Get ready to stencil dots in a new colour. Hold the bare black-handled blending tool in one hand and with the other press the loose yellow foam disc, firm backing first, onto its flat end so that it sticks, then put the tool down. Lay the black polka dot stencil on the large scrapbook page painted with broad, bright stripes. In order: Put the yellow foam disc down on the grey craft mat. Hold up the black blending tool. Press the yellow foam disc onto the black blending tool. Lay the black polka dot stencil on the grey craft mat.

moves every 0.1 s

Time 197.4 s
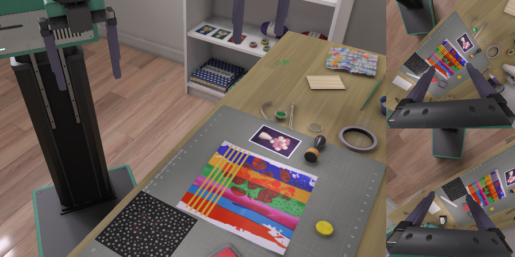C541 R457591384500600500593500537080e386546378 L532588417500600500593500537080e510539488

R498499501 L498499501500500500472
L499502501
L500507500499501499500
L502516498497501499500
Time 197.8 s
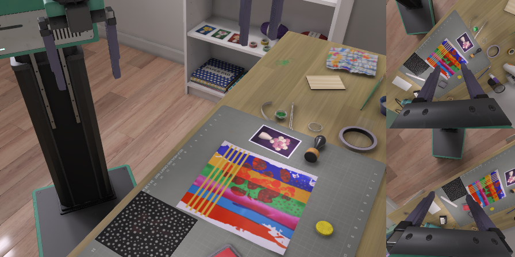C541 R457590384500600500593500537080e386546378 L532590417501600499593500536052e510540488

L504526496494502499500
L506535494493503498500
L508541491492503497500e504515507
L510542487491504497500e503511504
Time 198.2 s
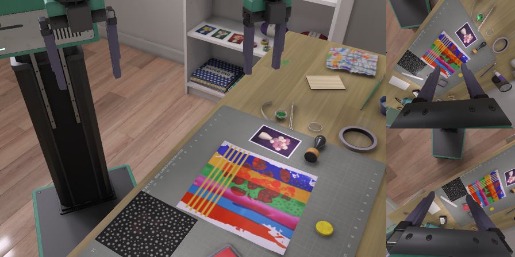C541 R457590384500600500593500537080e386546379 L536607413502599488595501532052e513547492

L511540485491504497500e504511500
L512539483491503497500e506513497
L514537480491503497500e508517494
L516534478491504497500
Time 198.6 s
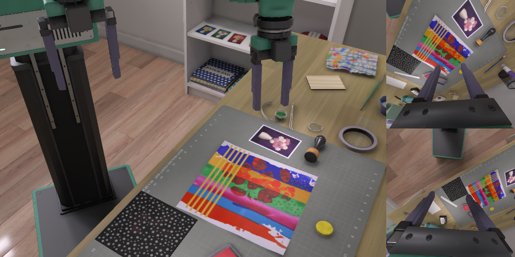C541 R457590384500600500593500537080e386546378 L542624405505597476596502527052e515553491

R499500500 L518533476491504497500
L519530472490504497500
L520528470490503497500
L522526469491503497500
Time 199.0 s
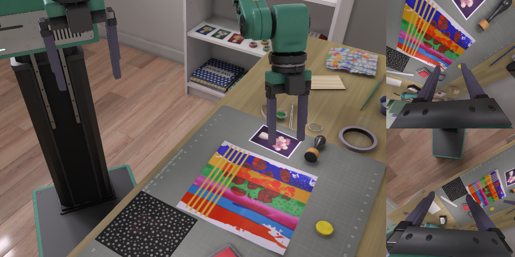C541 R457591384500600500593500537080e386546379 L550637393505593463598503520052e519572486

L523524468491503497500e497560475
L524522464491502497500e493547468
L525520462491502496500e492536461
L523518463491503496500
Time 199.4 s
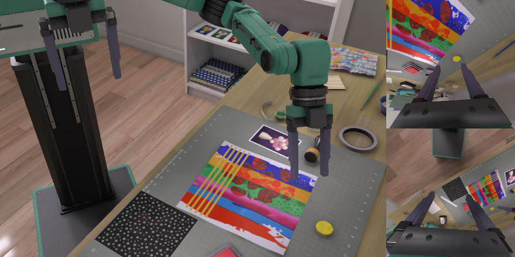C541 R457591384500600500593500537080e386546378 L560647377506587451599502515052e517593472

L522514466492503497500
L517509474494501498500
L511504484496500498500
L506501493
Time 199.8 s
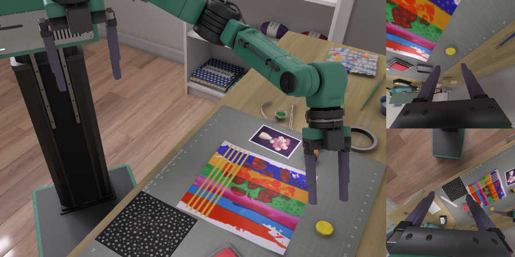C541 R457591384500600500593500537080e386546378 L566650367506583444599501512052e514598458

hold
hold
hold
L499499501500500500500
hold
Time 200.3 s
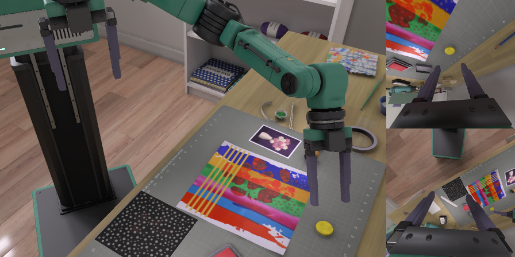C541 R457591384500600500593500537080e386546378 L567651366507582444599500513052e514598456

L498500500
L498504500
L499510498
L499520496
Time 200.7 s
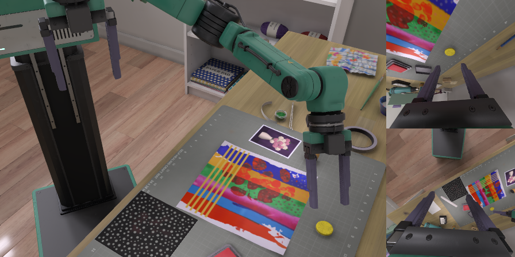C541 R457591384500600500593500537080e386546378 L567653365507583444599500512052e513598455

L500528494
L499528494
L499523496
L499514498
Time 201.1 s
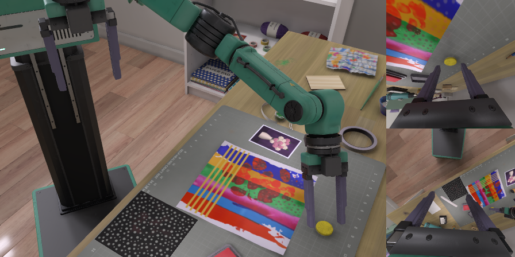C541 R457591384500600500593500537080e386546378 L567665363506583444599501512052e509600446

L499506499
L498502501
hold
hold
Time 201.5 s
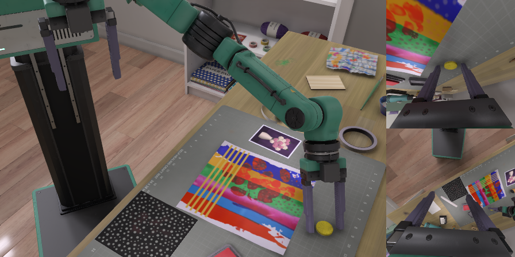C541 R457591384500600500593500537080e386546378 L567667362507582444599500512052e508599444

L499498501500500500471
hold
hold
hold
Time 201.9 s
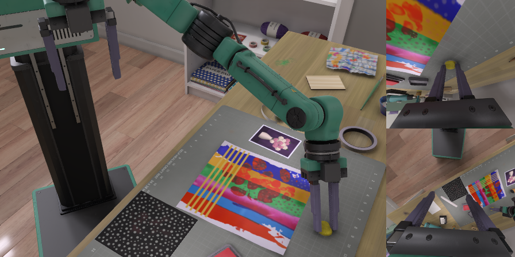C541 R457591384500600500593500537080e386546378 L568667362507583444599500512023e508599443

hold
hold
R498501500500502500472 L498489501
R496503498501504499500 L497479501
R494507496502508499500 L493468503500502500500
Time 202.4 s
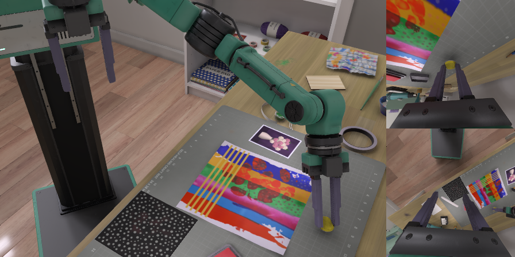C541 R456592383500600501594499533052e386546378 L567662362507583444599500512023e509599446

R492510494502511498500 L486463505500504500500
R491513493503514498500 L471473509500509500500
R491515491503517498500 L455488512500515500500e508501538
R491517490503518498500 L446497515499518500500
